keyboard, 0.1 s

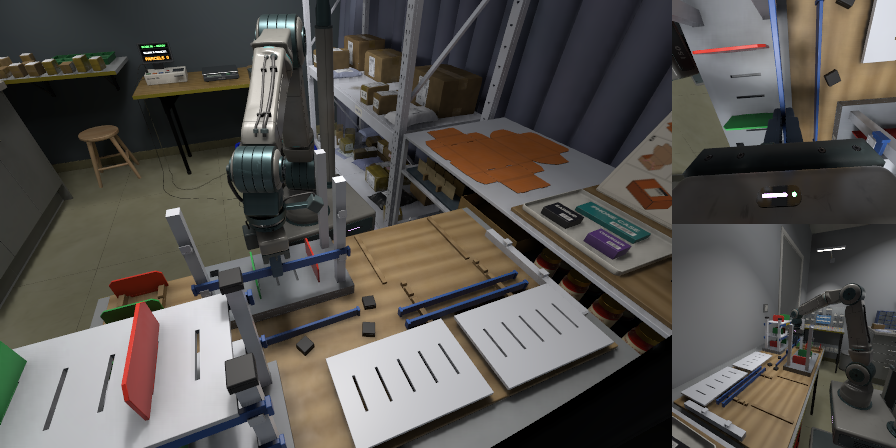R -126 457 423, -1 100 0, 34 0 -94, 5. Base. Camera 1420, -1 63 78, 100 1 0

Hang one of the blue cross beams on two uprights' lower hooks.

> f1 x5
